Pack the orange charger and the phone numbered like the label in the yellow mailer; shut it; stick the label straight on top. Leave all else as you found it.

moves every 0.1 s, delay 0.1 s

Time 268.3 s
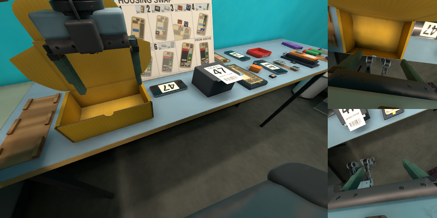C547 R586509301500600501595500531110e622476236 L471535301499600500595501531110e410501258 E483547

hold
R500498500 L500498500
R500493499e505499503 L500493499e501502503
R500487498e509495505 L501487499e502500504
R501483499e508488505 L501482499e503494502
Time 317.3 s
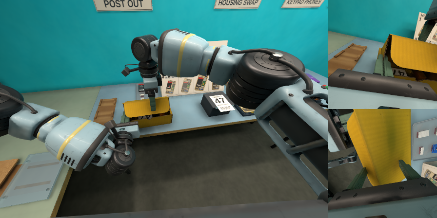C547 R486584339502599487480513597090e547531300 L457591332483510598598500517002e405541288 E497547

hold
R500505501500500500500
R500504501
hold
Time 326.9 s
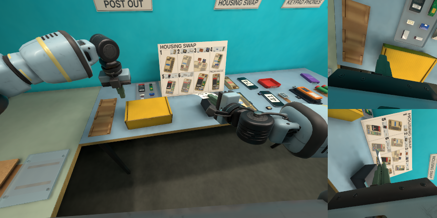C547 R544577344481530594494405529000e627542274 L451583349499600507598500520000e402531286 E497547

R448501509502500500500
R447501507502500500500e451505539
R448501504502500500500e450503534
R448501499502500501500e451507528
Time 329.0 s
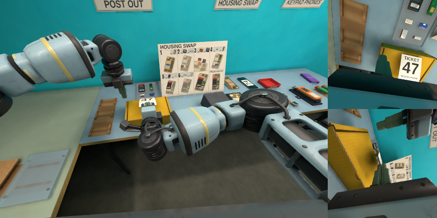C547 R481584337481521596496402521000e565555301 L454584350499600507598500520000e405531287 E497547

R501516495 L538506505
R501515495 L538507506
R500511496 L534512505
R500507498 L527517503
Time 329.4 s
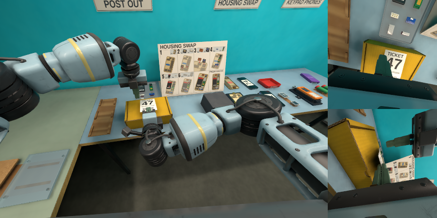C547 R482591334481521596496402521000e564560300 L472587352499600507598500520000e421533293 E497547

L517519502
R500501500 L509517502
L504513500
L501509500
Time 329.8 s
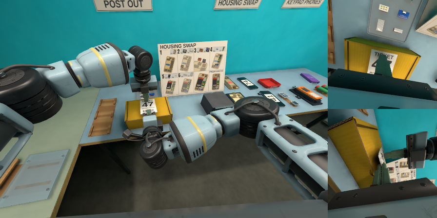C547 R482592334481521596496402521000e564560300 L479594353499600507598500520000e426537294 E497547

L499507500
hold
hold
hold
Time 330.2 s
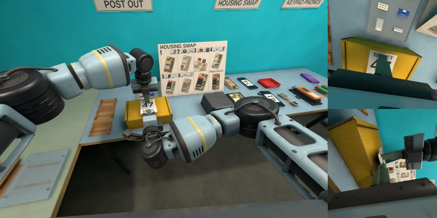C547 R482592334481521596496402520000e564560300 L479595353499600507598500520000e425537294 E497547

R500499499500500500514
R500498499
R500498498
R501498494
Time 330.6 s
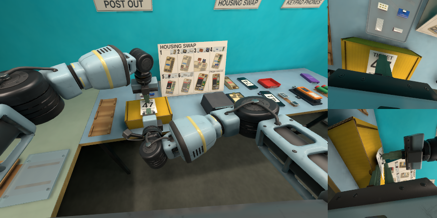C547 R482592334481521596496402520014e564560300 L479595353499600507598500520000e425537294 E497547

R503497490e500498500
R506497487499500500500e502498500
R510497486497500500500e507496501
R519496490493500499500 L500501499
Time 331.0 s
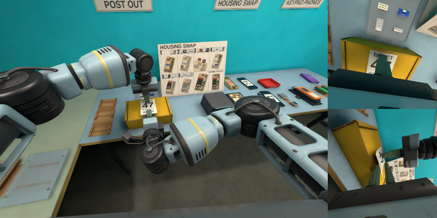C547 R484591329481522596496402522014e566559300 L479595354499600507598500520000e426537294 E497547

R527494497490500498530 L500496498
R533491503486500497500 L501491492e495489499
R537490508483500496500 L503488485e491488498
R539488512482500496500 L504494481
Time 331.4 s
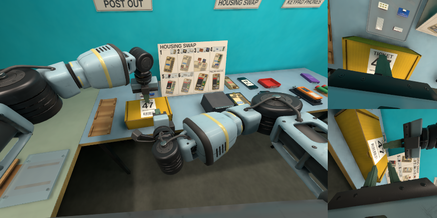C547 R496587328482539590492408539043e582552299 L479592351499600507598500520000e423534293 E497547

R538489514482500497500 L503503481
R537488516482500497500 L502509488
R537487516482500496500 L501512495
R536487516482500496500e529476486 L501510499
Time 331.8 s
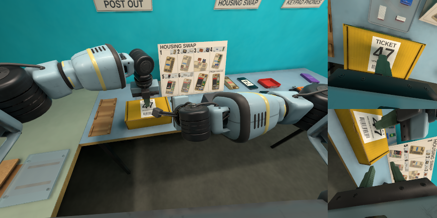C547 R513582335484563576487423562044e600543294 L480594344499600507598500520000e420536293 E497547

R533488515483500497500e524480487 L500506500
R527490512486500498500e516486490
R520493509490500498500 L500502500
R512497505494500498500 L500497499
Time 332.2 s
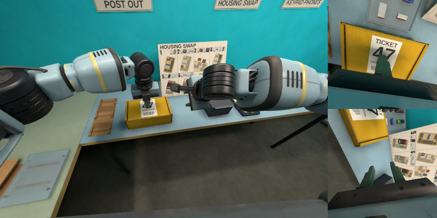C547 R526577341487579559484439578044e608536289 L480595344499600507598500520000e420536293 E497547

R505499502 L501490496
R501499500499500500500 L503488487
L504492480
R500500500 L504500481e493496498
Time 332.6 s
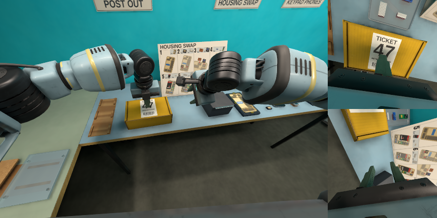C547 R529576341488582556483443580044e609536289 L481592340499600507598500520000e418534292 E497547

L503507486e496499499
L502512492
L500513497
L500509499
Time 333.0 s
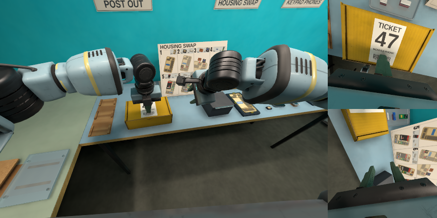C547 R529576341488582556483443580044e609536289 L482595335499600507598500520000e416535292 E497547

L500505500
hold
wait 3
L500500500
L499493500500500500540
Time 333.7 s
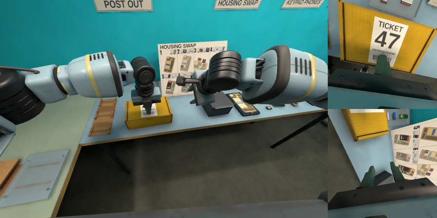C547 R529576341488582556483443580044e609536289 L482596335499600507598500520000e416535292 E497547

L493483499500500500540
L486475497500500500540
L475473494500500500540
L465476491500500500528e468484487
